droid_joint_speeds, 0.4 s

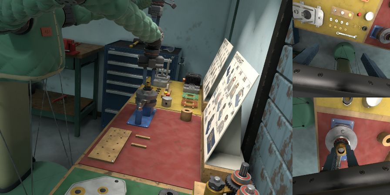R joints 110 35 -115 115 -81 72 146, 678 -71 153, 0 -1 -100, 94 33 0, 23. L joints 108 55 -87 120 -73 100 -113, 634 226 362, 0 0 -100, 0 -100 0, 110. Torso joints 688. Base. Camera 848 -1135 475, -15 93 -35, 97 20 11

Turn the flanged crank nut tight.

[-0.01, 0.01, 0.01, 0.00, -0.01, 0.01, -0.16, 0.68, 0.00, 0.00, 0.00, 0.00, 0.00, 0.00, 0.00, 0.00, 0.000, 0.000, 0.000, 0.000]
